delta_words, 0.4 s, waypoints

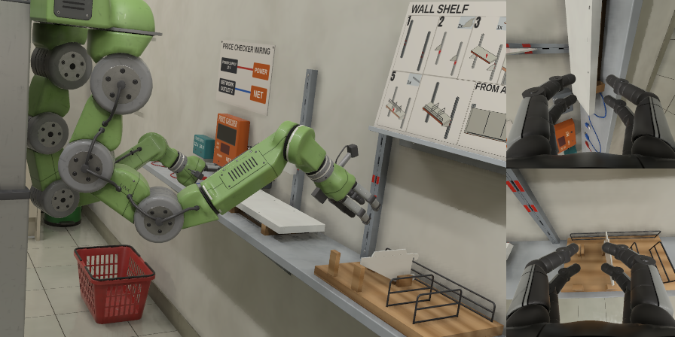R 282 333 1319, 71 59 38, 47 1 -88, 34, tips 18 -25 146, 18 25 146, -18 25 147, -18 -25 147. L -55 436 1786, 77 50 40, -44 87 -24, 44, tips 18 30 147, 18 -30 147, -18 -30 147, -18 30 147. Base. Camera 523, 2 20 98, 99 -11 0

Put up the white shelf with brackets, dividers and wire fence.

R right 34 down 42 near 42 tipright 1t500500500i500500500m500501500r500500500 L right 0 open 1i500500500m500500500r500500500 B500500500
